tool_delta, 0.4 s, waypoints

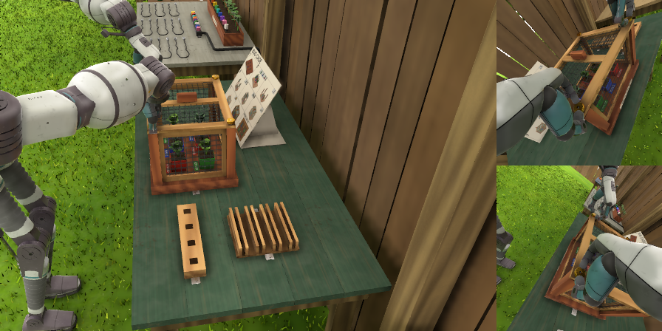R -273 690 1164, -2 100 0, -15 0 99, 9, tips 24 37 133, 26 78 135, 9 56 79. L -347 688 1509, 0 100 1, -90 0 43, 9, tips 24 -36 132, 26 -77 135, 9 -54 80. Base. Camera 939, 2 58 82, 100 -3 0

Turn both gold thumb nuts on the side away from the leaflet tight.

R500496501498499566491t501504499i501494498m500500500 L501497501500501564491t501496498i501506498m500498499
